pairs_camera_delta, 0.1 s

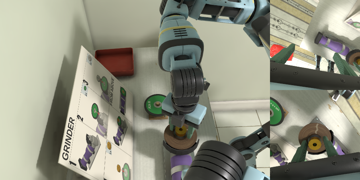R 139 119 826, 7 66 75, 84 36 -39, 46. L 126 255 545, 7 66 75, -23 -72 65, 110. Base. Camera 840, -7 -66 -75

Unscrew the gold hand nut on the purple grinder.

R: position x=-1 y=+0 z=+0 rotation rx=+1.8 ry=+17.9 rz=+20.5 | L: position x=+0 y=+0 z=+0 | base forward=+0 left=+0 turn_left=+0.0
